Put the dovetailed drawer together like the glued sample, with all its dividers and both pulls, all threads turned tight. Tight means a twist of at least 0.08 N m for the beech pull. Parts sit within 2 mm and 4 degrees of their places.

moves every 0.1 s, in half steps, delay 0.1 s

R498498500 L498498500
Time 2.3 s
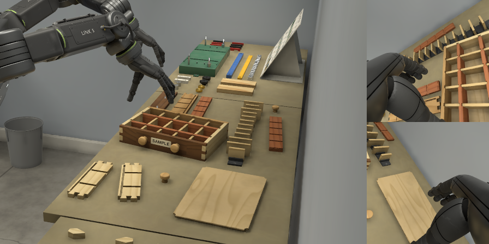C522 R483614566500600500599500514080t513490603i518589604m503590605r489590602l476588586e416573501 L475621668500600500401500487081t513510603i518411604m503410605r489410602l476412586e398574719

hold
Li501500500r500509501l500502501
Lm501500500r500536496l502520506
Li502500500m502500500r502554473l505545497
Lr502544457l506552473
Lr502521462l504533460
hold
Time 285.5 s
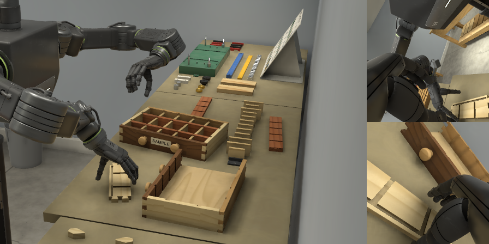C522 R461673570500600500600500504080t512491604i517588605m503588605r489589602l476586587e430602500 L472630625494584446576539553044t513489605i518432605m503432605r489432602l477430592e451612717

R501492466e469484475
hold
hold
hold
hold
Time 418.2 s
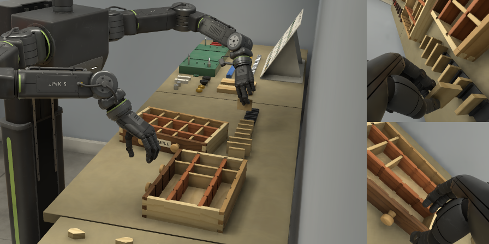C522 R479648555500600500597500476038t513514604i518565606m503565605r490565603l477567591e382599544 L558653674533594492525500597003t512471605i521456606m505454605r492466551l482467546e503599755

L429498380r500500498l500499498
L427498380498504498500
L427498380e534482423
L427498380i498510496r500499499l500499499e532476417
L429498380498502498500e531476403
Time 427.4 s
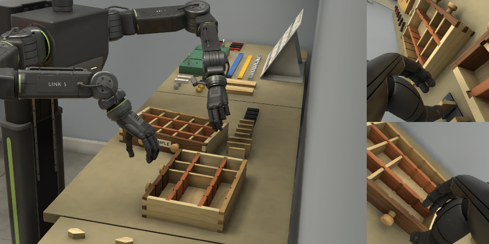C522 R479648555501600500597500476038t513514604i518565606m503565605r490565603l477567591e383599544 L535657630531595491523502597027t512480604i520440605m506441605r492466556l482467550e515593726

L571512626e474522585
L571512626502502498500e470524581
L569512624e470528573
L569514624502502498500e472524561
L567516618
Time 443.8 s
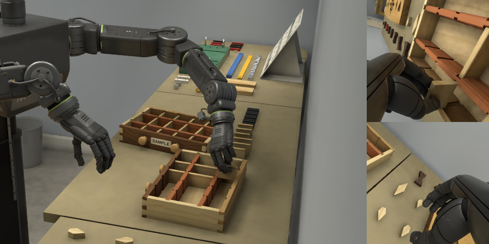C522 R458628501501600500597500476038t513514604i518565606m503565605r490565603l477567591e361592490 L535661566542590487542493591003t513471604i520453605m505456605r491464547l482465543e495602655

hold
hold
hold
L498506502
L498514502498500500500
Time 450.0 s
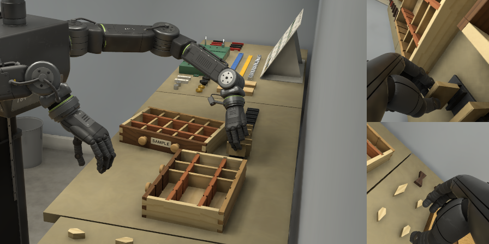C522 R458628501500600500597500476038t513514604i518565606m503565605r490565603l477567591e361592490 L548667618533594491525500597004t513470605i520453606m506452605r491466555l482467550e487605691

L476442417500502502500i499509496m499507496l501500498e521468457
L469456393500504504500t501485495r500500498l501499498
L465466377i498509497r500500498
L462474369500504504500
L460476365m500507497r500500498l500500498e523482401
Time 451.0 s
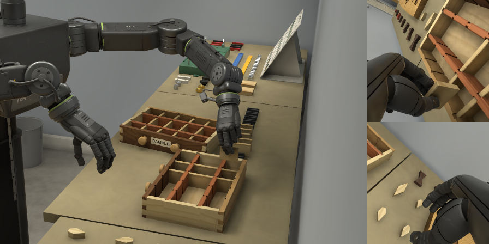C522 R458628501500600500597500476038t513514604i518565606m503565605r490565603l477567591e361592490 L536652574529595491528500596003t512469605i519453606m505452605r492466549l482466544e494597662

L460478367
L463488375498502502500r500499499
L465502389498502502500
L474524415498502502500
L480540441
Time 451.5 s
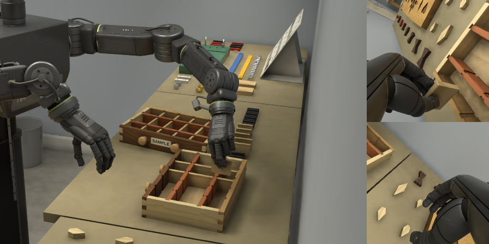C522 R458628501500600500597500476038t513514604i518565606m503565605r490565603l477567591e361592490 L529649547527596491530500595003t512468604i519453606m505452605r492465547l482465543e492597637

L489548468
L494542488e489524474
L498528500
hold
hold
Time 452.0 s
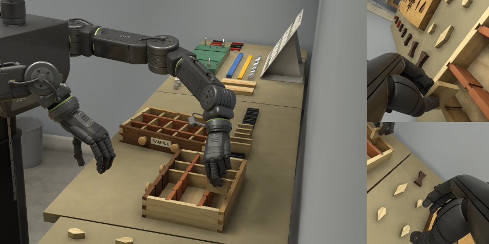C522 R458628501500600500597500476038t513514604i518565606m503565605r490565603l477567591e361592490 L527657539526596490531501595003t512468604i519453606m505452605r492464547l482465543e489602628

hold
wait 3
L498498506
hold
L498498506
hold
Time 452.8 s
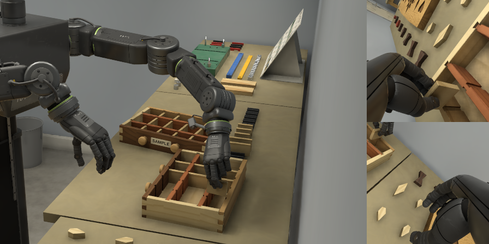C522 R458628501500600500597500476038t513514604i518565606m503565605r490565603l477567591e361592490 L527658539526596490531501595003t512468604i519453606m505452605r492464547l482465543e489602629

hold
L500500506496494504500
L500504508494490508500
L500508508494490508500
L500510506496494508500
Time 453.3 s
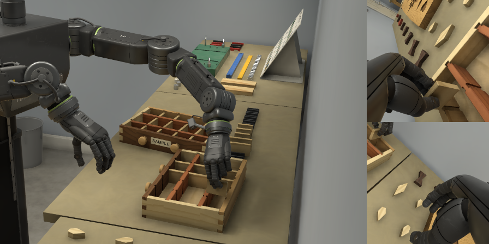C522 R458628501501600500597500476038t513514604i518565606m503565605r490565603l477567591e361592490 L527658539524596489528504596003t512468604i519453606m505452605r492464547l482465543e489603629

L500510504500498506500
L500510502
L500506502
L500504502498500498500
L500502504496500492500
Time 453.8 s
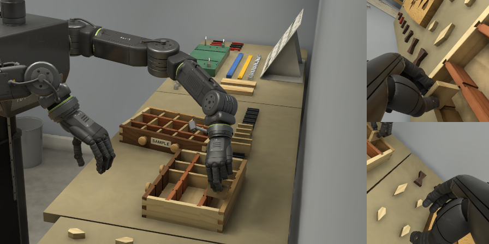C522 R458628501500600500597500476038t513514604i518565606m503565605r490565603l477567591e361592490 L527660539521597489526505596003t512468604i519453606m505452605r492464547l482465543e489605629

L496504504496500486500
L496504506496500482500
L494506504496500484500
L494506504496500492500
L496504504498500502500
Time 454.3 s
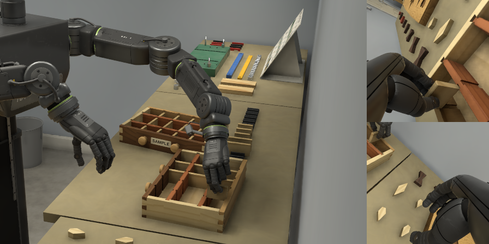C522 R457628501501600500597500476038t513514604i518565606m503565605r490565603l477567591e361592490 L527661539530594487527505596003t512468604i519453606m505452605r492464547l482465543e490604632

L498502504
hold
hold
hold
L498506502
L498516502502500500500
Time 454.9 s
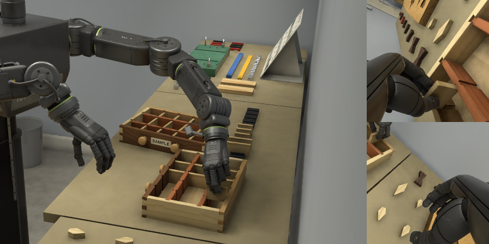C522 R458628501500600500597500476038t513514604i518565606m503565605r490565603l477567591e361592490 L527662539529595486527506596003t512468604i519453606m505452605r492464547l482465543e490605632

L498530502
L498540504
L498542504
L498538504
L498528504
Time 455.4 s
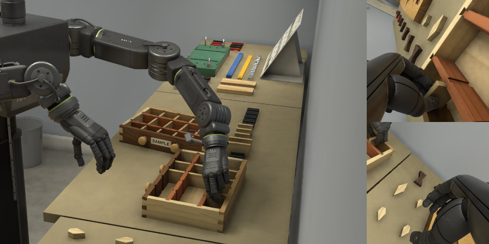C522 R458628501500600500597500476038t513514604i518565606m503565605r490565603l477567591e361592490 L527668539529595487527505596003t512468604i519453606m505452605r492464547l482465543e489608631

L498518502
hold
hold
hold
L500502504
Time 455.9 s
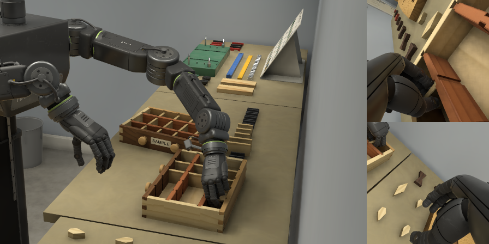C522 R457628501501600500597500476038t513514604i518565606m503565605r490565603l477567591e361592490 L527672539529595487527505596003t512469604i519453606m505453605r492464547l482465543e488611630

hold
Lt503485495i499508497
Lt502492498i500504499m499504499
L500504504t499500500i499500500m500501500
Lt500501500i499499500m500499500
L500502504t500501500i499498500m500498500
Lt500502500i500498500m500498500
L498494504t500503500i500497500m500497500
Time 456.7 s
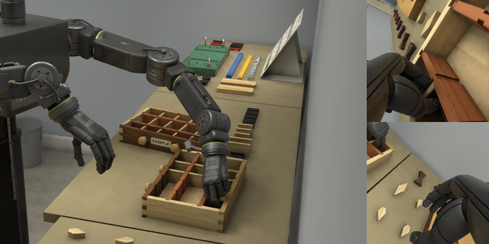C522 R458628501500600500597500476038t513514604i518565606m503565605r490565603l477567591e361592490 L527672539529595487527505596007t512471605i519451606m505451605r492464547l482465543e488612630

L496486504t500508500i500491500m500492500r500500501l500500502
L496472502t501509500i501490500m500491500r500502505l500501503e502478500
L498448504l500502505
L498422506r500501503
L502410516r500500502l500500502
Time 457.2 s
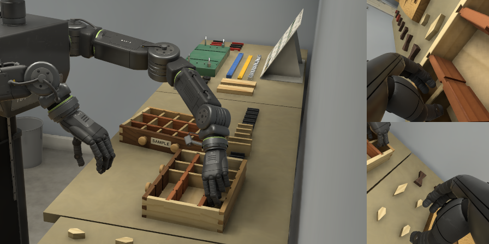C522 R458628501501600500597500476038t513514604i518565606m503565605r490565603l477567591e361592490 L527667539529595487527505596026t513480605i520441606m505441605r492466552l482467547e489608630

L507412534r500500502l501500501
L514432562l501500501
L520458589r500500502e520466581
L527484613502500500500l500500502
L531502629
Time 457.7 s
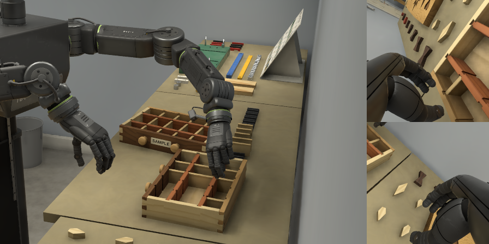C522 R458628501501600500597500476038t513514604i518565606m503565605r490565603l477567591e361592490 L529653549529595487527505596028t513481605i520440606m505441605r492466554l482467549e493599641

L534510637502498498500r500500501
L536514641502498498500
L536516641e497508606
L536516641504498498500
L534514639
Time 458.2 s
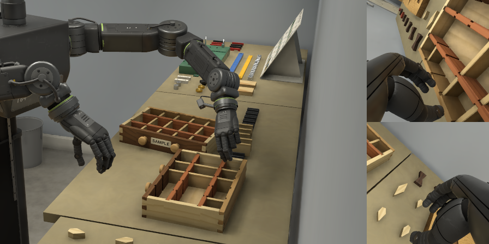C522 R458628501501600500597500476038t513514604i518565606m503565605r490565603l477567591e361592490 L537655577531595489526503597028t513481605i520440606m505441605r492466555l482467550e494598664

L534516639
L534514639
L536514639502498498500e478514577
L534516637e474508573
L534518635504498498500
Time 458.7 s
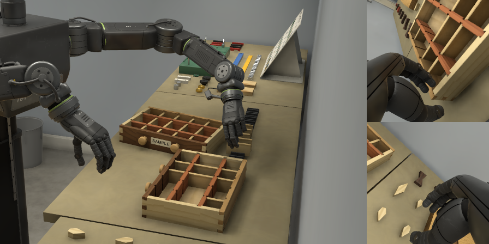C522 R458628501500600500597500476038t513514604i518565606m503565605r490565603l477567591e361592490 L544658605532594490525502597028t513481605i520440606m505441605r492466555l482467550e490601684

L529522623
L525526603
L518530576502500498500
L511530548
L505524526
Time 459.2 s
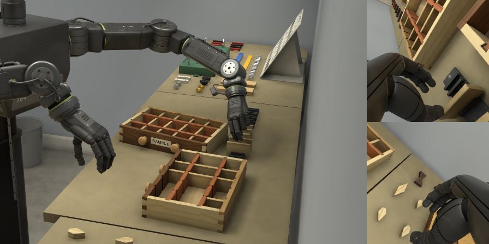C522 R458628501500600500597500476038t513514604i518565606m503565605r490565603l477567591e361592490 L550664627533594492524500597028t513481605i520440606m505441605r492466555l482467550e485604695

hold
hold
hold
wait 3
L498498496
hold
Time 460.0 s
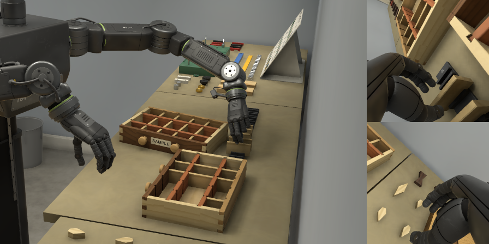C522 R458628501500600500597500476038t513514604i518565606m503565605r490565603l477567591e361592490 L550666629533594492524500597028t513481605i520440606m505441605r492466555l482467550e485605695

hold
hold
hold
L496522500t500494500i500508500m500505500
L496542500
L498540500t500494500i500508499m500505500
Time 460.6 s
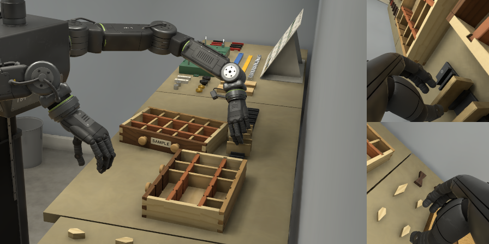C522 R458628501500600500597500476038t513514604i518565606m503565605r490565603l477567591e361592490 L550668629533594492524500597022t513478605i520444606m505443605r492466555l482467550e485606695

L498524500t500494500i500508499m500506500
L498508500t500494500i500507500m500505500
Lt500494500m500506500
Lt500494500i500506500m500506500
Lt500499499i500501499m500506500
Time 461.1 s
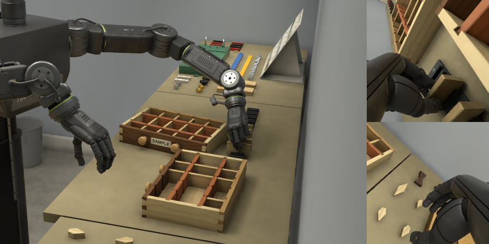C522 R458628501500600500597500476038t513514604i518565606m503565605r490565603l477567591e361592490 L550672629533594492524500597006t513471605i520453606m505451606r492466555l482467550e485608694

hold
L498496500t501490497i498506498m500502498l500500499
L498480500t501483495i498509498m500503497r500500498l500500498
L498462500t502479493i498511497m499506496
L494442492t502482494r500500497l501500498e500472504
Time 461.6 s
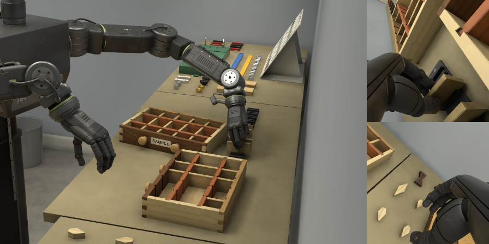C522 R458628501500600500597500476038t513514604i518565606m503565605r490565603l477567591e361592490 L550671628533594492524500597003t513469605i521453607m506453606r492466554l482467549e485608694

L487428478i497512495m499508496l501499498
L475430453500500502500r500500498
L464440429500502504500i496509496r500500498l500500498
L453456403
Re502500500 L445468387500502504500t504482493r500500498l500500498e523478453
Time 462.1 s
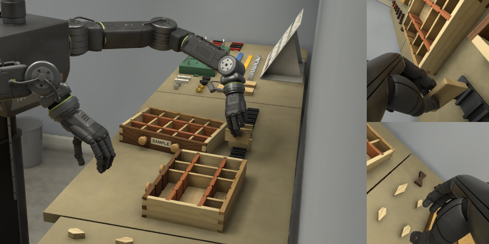C522 R458628501500600500597500476038t513514604i518565606m503565605r490565603l477567591e361592490 L546659620532594492525500597003t511470605i521456606m505453606r492466551l482466546e486602694

L441476378500504504500e526476439
L437478374500504504500r500500498l500500498
L437478374500504504500
L437480374500504504500
L437480374500504504500r500499499l500499499e522480411
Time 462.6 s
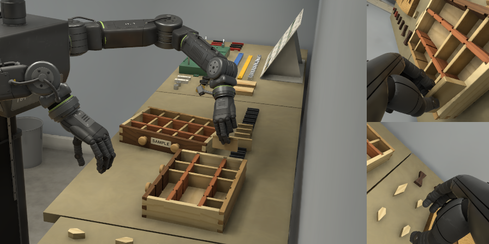C522 R458628501500600500597500476038t513514604i518565606m503565605r490565603l477567591e361592490 L535654595529595492527500596003t512469605i520455606m505453606r492467549l482467544e490598683

L437480374500504506500e517478405
L437480374e513476400
L437480374500502504500e509484394
L437480374500502504500r499499499e503486390
L439482376498504504500e497488388
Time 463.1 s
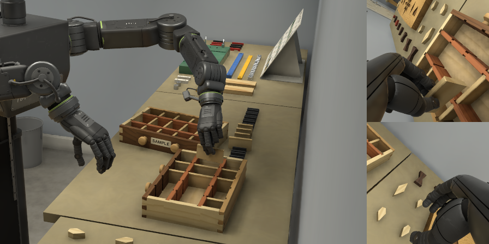C522 R458628501500600500597500476038t513514604i518565606m503565605r490565603l477567591e361592490 L522650569526596492529500596003t512469605i520455606m505453606r492466548l482466543e494593664

L443490384498504504500
L447504395
L458524419500502502500
L470542445
L483546470
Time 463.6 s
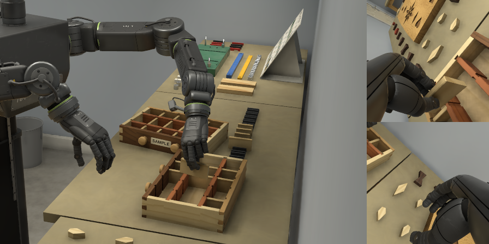C522 R458628501500600500597500476038t513514604i518565606m503565605r490565603l477567591e361592490 L512651546523597492531500595003t512469605i520455606m505453606r491465547l482465543e493592643

L492542488
L496528498498500500500
hold
hold
Lt505483493m500509495r500499499l500499500
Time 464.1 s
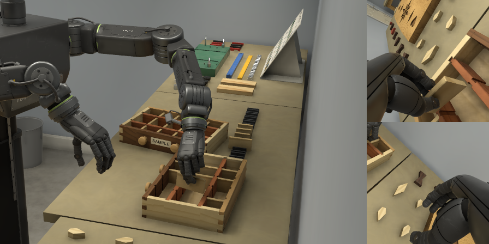C522 R458628501500600500597500476038t513514604i518565606m503565605r490565603l477567591e361592490 L511658544523597492531501595003t512469605i520455606m505453606r491465547l482465543e492597639

hold
hold
hold
hold
L500498506
hold
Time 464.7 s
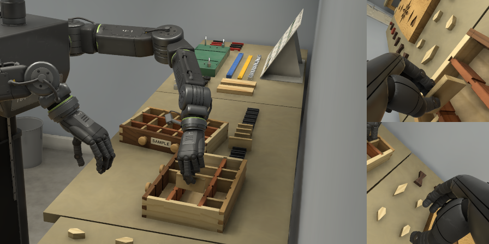C522 R458628501500600500597500476038t513514604i518565606m503565605r490565603l477567591e361592490 L511658544523597492531501595003t513469605i520454606m507453605r491464547l481465543e492597639

hold
hold
hold
L498500504500496504500
L500502504502494508500
L500502504502492510500
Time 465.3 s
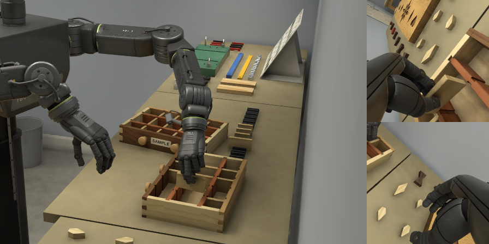C522 R458628501500600500597500476038t513514604i518565606m503565605r490565603l477567591e361592490 L511658544522597492530501595003t513469605i520454606m507453605r491464547l481465543e492597639

L500502502502490510500
L500504502502492508500
L500508502502496506500
L500510502
L500510502500500502500
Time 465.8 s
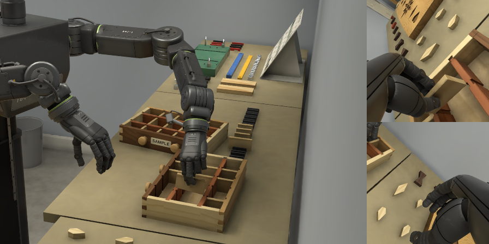C522 R458628501500600500597500476038t513514604i518565606m503565605r490565603l477567591e361592490 L511659544517598495525501597003t513469605i520454606m507453605r491464547l481465543e492598638

hold
L500504502500500498500
L500502502498500494500e498492496
L500502502496500488500
L496504504496500484500
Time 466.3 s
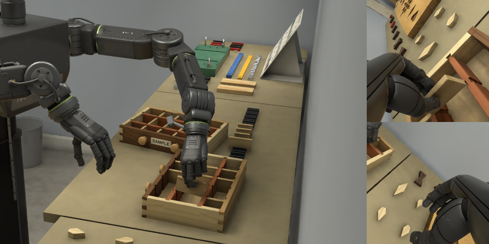C522 R458628501500600500597500476038t513514604i518565606m503565605r490565603l477567591e361592490 L511661544517598495525501597003t513469605i520454606m507453605r491464547l481465543e492599638

L494504506494500482500
L492506506
L494504504
hold
hold
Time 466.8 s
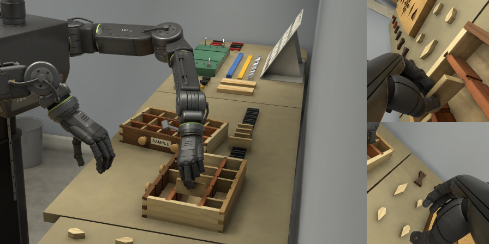C522 R458628501501600500597500476038t513514604i518565606m503565605r490565603l477567591e361592490 L511662544526596492525502597003t513469605i520454606m507453605r491464547l481465543e492596639

hold
hold
L498506504
L498514504
L498528502
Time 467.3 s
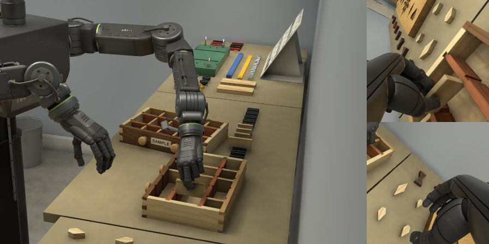C522 R458628501500600500597500476038t513514604i518565606m503565605r490565603l477567591e361592490 L511662544526596491525502597003t513469605i520454606m507453605r491464547l481465543e492596639

L498538502
L498540502
L498538504
L498528504t503483494i498509497m498508496
L498518502
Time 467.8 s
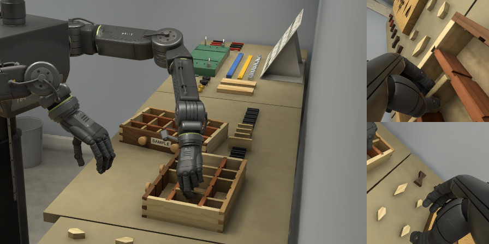C522 R458628501500600500597500476038t513514604i518565606m503565605r490565603l477567591e361592490 L511669544526596492525502597003t513469605i520454606m507453605r491464547l481465543e492600638

hold
hold
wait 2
L500504504t502491497i499505498m500504498
Lt500499500i500499500m500500501
Lt500501500m500499500
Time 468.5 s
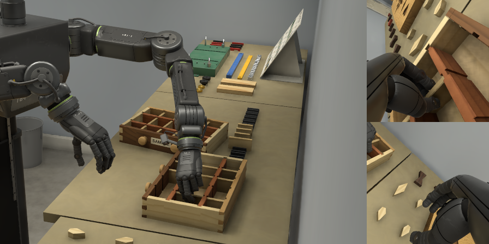C522 R458628501501600500597500476038t513514604i518565606m503565605r490565603l477567591e361592490 L511672544526596491525502597003t513470605i521455606m505454605r491464547l481465543e492602637

L500502504t500501500i500498500m500498500
L500498502t500502500i500498500m500498499
L500494502t500503500i500497500m500497500
L498480502t500508499i499490499m500492500r500501503l500502502
L498466504t500509499i499488499m500490500l500501502
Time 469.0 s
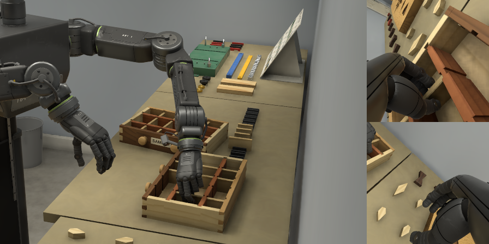C522 R458628501500600500597500476038t513514604i518565606m503565605r490565603l477567591e361592490 L511672544526596492525502597009t512473605i521451606m505451605r491464547l481465543e492602637

L500444510t500506500i499491499r500502506l501502504e502464512
L505432520r500500504
L515432542r500500502l500500501
L526442567500500498500r500500502l500500501
L541460593l500500501
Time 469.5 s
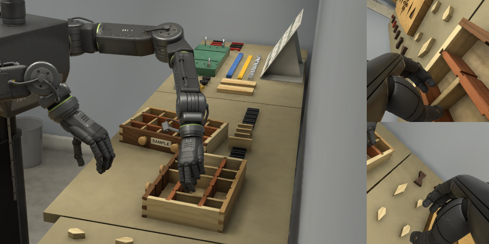C522 R457628501500600500597500476038t513514604i518565606m503565605r490565603l477567591e361592490 L512662546526596491525502597027t512481605i520440605m505441605r492465552l482467547e493595641

L549478615e511496600
L553490627500500498500r500500502l500500501e505500608
L556494631l500500501
L556496631502500498500l500500501
L556496631502500498500l501500501
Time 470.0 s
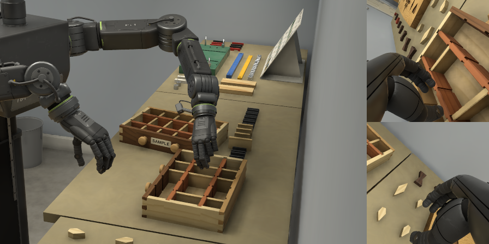C522 R458628501501600500597500476038t513514604i518565606m503565605r490565603l477567591e361592490 L521657568528596491525502597028t512481605i520440605m505441605r492466555l482467548e494593662

L556496633502498496500
L556496633e478514593
L556496633l500500501e474512587
L558496630500500498500e474510575
L556496631500500496500
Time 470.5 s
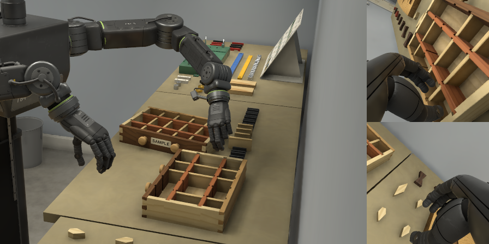C522 R458628501500600500597500476038t513514604i518565606m503565605r490565603l477567591e361592490 L533656595530595492525501597028t512481605i520440605m505441605r492466555l482467549e491597682

L556498631
L556496631
L555498629500498498500
L551506621
L547518609500498496500e489510522
